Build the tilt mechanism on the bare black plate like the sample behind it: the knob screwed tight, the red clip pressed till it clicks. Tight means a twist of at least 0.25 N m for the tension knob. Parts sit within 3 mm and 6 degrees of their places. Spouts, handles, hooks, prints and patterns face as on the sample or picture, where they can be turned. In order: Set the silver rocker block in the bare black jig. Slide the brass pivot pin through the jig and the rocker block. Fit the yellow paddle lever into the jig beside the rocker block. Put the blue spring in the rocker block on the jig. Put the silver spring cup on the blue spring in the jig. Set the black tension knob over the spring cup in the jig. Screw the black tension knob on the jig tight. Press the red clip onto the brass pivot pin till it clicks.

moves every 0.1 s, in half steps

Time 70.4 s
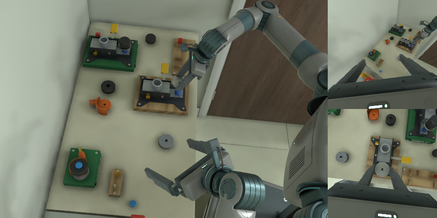C557 R538796473466594501505501600055e620751531 L522716353453568556577500564128e544721248

R503502500
hold
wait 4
R502498499
hold
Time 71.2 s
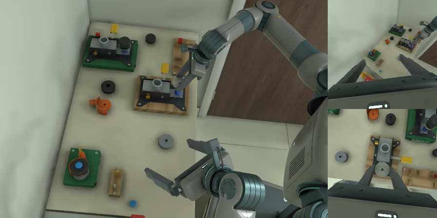C557 R538796473466594501505500600055e620752531 L522716353453568556577500564128e544721248

R500498497
hold
R502498499
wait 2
R503500500
R504504499
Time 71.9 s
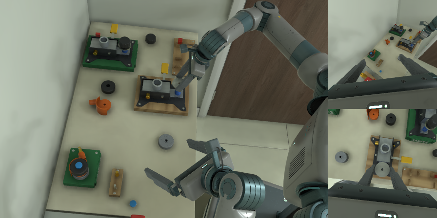C557 R538796473466594501505500600055e620752531 L522716353453568556577500564128e544721248

R504508499
R504510499
R503510500
R503512500
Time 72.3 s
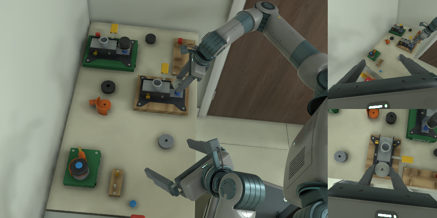C557 R539798473466594501505500600055e620753531 L522716353453568556577500564128e544721248

R503512500
R502512499
R502512499
R502512499
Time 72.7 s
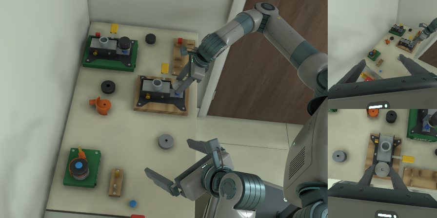C557 R539800473466594501505500600055e621754531 L522716353453568556577500564128e544721248

R502512499
R502512499
R502512499
R502512499
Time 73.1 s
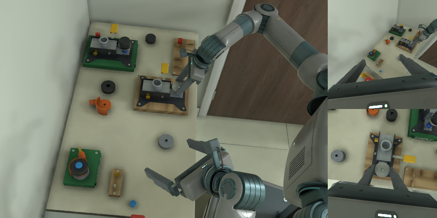C557 R538803473466594501505500600055e621755531 L522716353453568556577500564128e544721248

hold
R503504500
hold
hold
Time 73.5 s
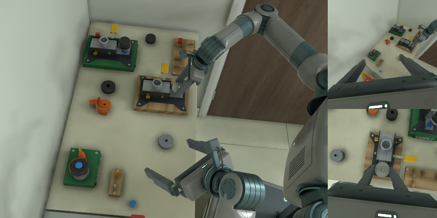C557 R538804473466594501505500600055e621756531 L522716353453568556577500564128e544721248

hold
hold
R502500499500500500510
R502500499501500502508
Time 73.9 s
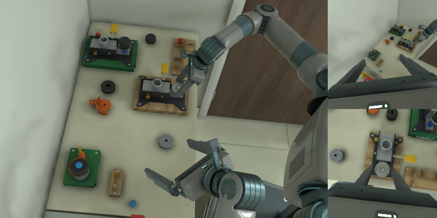C557 R539804473466594501505500600065e621756531 L522716353453568556577500564128e544721248

hold
hold
R503490500
R501476502e496482501
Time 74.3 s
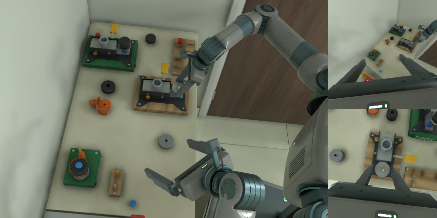C557 R539804473465594502505500600063e621756531 L522716353453568556577500564128e544721248

R496454514500502500507
R488436533501504502500
R477436563501506504500
R466454593502510506500
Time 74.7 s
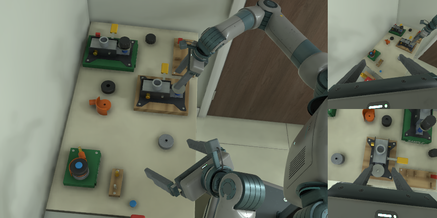C557 R536795479464593503507500600070e622751532 L522716353453568556577500564128e544720248

R458478616502512509500
R455496627502512509500
R453508631503512510500
R453514631503512510500
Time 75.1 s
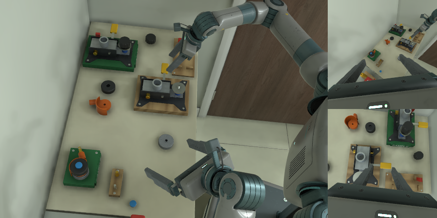C557 R528794500461592506514499599070e628749534 L522716353453568556577500564128e544721248

R453520631503512510500
R453522631502512512500
R453522631502512512500
R453522631502512512500e503506500
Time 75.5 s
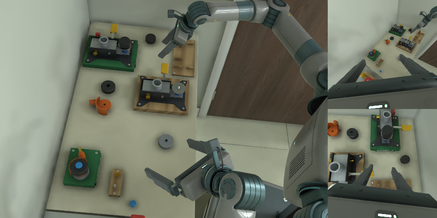C557 R520798521456589509520500598070e631751535 L522716353453568556577500564128e544720248

R453522631505514512500
R453522631505514512500
R453522625505512512500
R455522618503512510500
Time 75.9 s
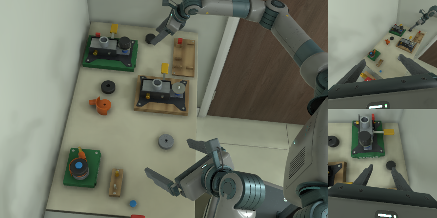C557 R512802542452587513527500596070e630752535 L522716353453568556577500564128e544721248

R463526596502510509500
R477530563
R488528533
R496518514503502503500
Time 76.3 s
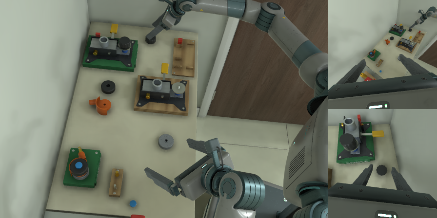C557 R508807552450585515530501595070e627754533 L522716354453568556577500564128e544721248

R498508504
hold
hold
hold
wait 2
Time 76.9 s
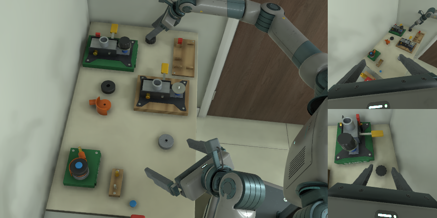C557 R508808553450585516531500595070e627755533 L522716354453568556577500564128e544721248

R500508497
R500522497
R497540497
R499550498
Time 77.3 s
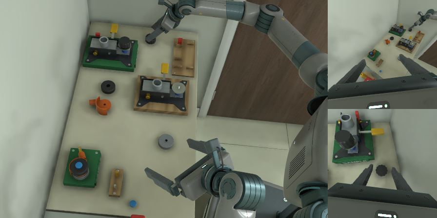C557 R508812553450585516531500595070e627756533 L522716353453568556577500564128e544721248

R500550497
R500542497
R500528497
hold
